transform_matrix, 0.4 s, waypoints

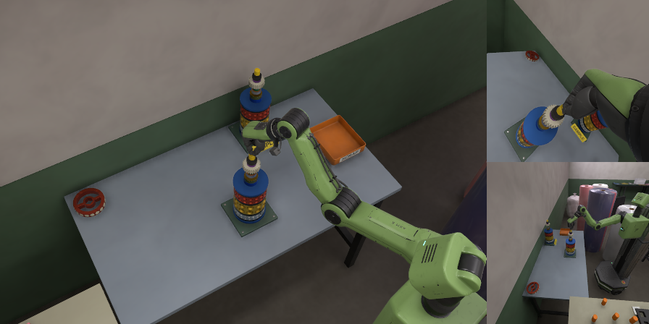R 694 -37 363, 4 1 -100, 97 24 4, 0, tips 14 41 124, 17 51 125, 6 44 66, -10 42 58. Base. Camera 41 610 1590, 43 -40 -81, -66 -75 2
matrix: -0.241 0.970 0.036 0.694 0.970 0.241 0.013 -0.037 0.004 0.038 -0.999 0.363; gripper: 0.000; thumb: 0.014 0.041 0.124; index: 0.017 0.051 0.125; middle: 0.006 0.044 0.066; ring: -0.010 0.042 0.058
base: 0.000 0.000 0.000

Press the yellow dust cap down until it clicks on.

matrix: -0.233 0.972 0.013 0.692 0.972 0.233 0.007 -0.040 0.004 0.014 -1.000 0.372; thumb: 0.016 0.042 0.123; index: 0.017 0.050 0.125; middle: 0.006 0.044 0.070; ring: -0.010 0.041 0.063
